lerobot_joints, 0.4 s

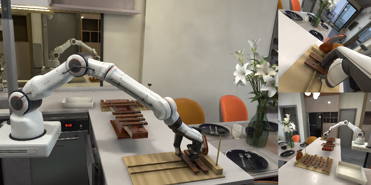R joints 21 50 68 26 38 -65, 832 -192 45, 3 1 -100, 99 16 3, 34, tips 21 39 177, 34 94 178, 9 94 178, -14 57 94, -31 56 84. Torso joints 585. Base. Camera 476 -1143 589, 12 96 -24, 99 -11 5
{"j1.pos": 20.5, "j2.pos": 50.0, "j3.pos": 67.5, "j4.pos": 25.7, "j5.pos": 38.3, "j6.pos": -64.6, "grip.pos": 25, "thumb_x.pos": 21.2, "thumb_y.pos": 39.1, "thumb_z.pos": 176.7, "index_x.pos": 33.9, "index_y.pos": 94.2, "index_z.pos": 178.0, "middle_x.pos": 9.3, "middle_y.pos": 94.4, "middle_z.pos": 178.0, "ring_x.pos": -13.9, "ring_y.pos": 57.3, "ring_z.pos": 94.1, "little_x.pos": -30.7, "little_y.pos": 55.7, "little_z.pos": 84.2, "t1.pos": 585.3, "forward.pos": 0.0, "left.pos": 0.0, "turn_left.pos": 0.0}

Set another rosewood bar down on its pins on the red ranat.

{"j1.pos": 21.4, "j2.pos": 47.4, "j3.pos": 72.5, "j4.pos": 29.1, "j5.pos": 36.5, "j6.pos": -68.0, "grip.pos": 25, "thumb_x.pos": 21.4, "thumb_y.pos": 39.0, "thumb_z.pos": 176.8, "index_x.pos": 33.8, "index_y.pos": 94.3, "index_z.pos": 177.9, "middle_x.pos": 9.3, "middle_y.pos": 95.0, "middle_z.pos": 177.9, "ring_x.pos": -13.9, "ring_y.pos": 57.3, "ring_z.pos": 94.1, "little_x.pos": -30.4, "little_y.pos": 55.8, "little_z.pos": 84.4, "t1.pos": 585.3, "forward.pos": 0.0, "left.pos": 0.0, "turn_left.pos": 0.0}
